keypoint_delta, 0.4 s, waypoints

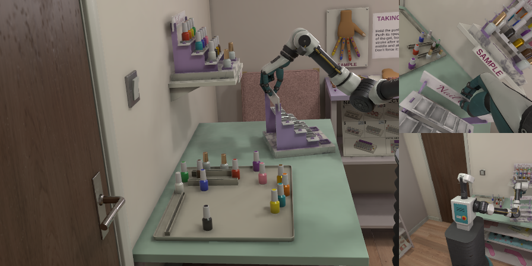R 234 471 1856, -6 100 3, -100 -5 -6, 0, tips 14 39 124, 23 53 125, 6 53 125, -10 43 56, -22 42 51. Base. Camera 691, -3 31 95, 100 8 0

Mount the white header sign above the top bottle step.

R500507504505500493496499493t500512496i499494498m500493496r500500500l501500500 B500500500
